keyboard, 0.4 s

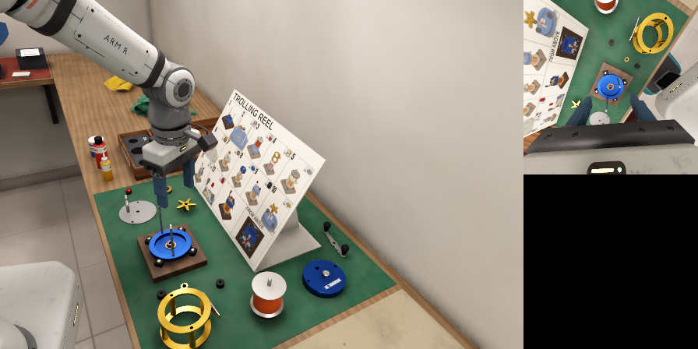R -141 449 596, 0 100 0, -48 0 -87, 69. Base. Camera 1450, 4 55 83, 100 -7 0

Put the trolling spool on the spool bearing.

> d65 r13 s44 q3 z17
